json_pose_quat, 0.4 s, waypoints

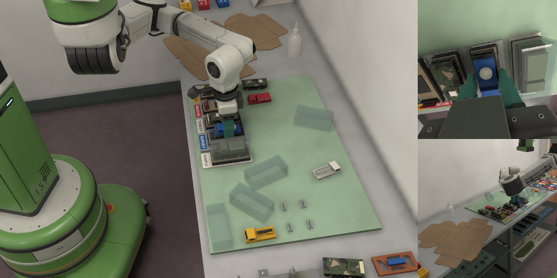R 575 156 58, 0 0 -100, 35 -94 0, 40. Base. Camera 802 -723 935, -22 67 -71, 97 23 -8
{"arm": {"position": [0.575, 0.156, 0.058], "rotation": [0.002, 0.984, 0.177, 0.001], "gripper": 0.040}, "base": [0.000, 0.000, 0.000]}

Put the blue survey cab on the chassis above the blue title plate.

{"arm": {"position": [0.573, 0.156, 0.082]}}
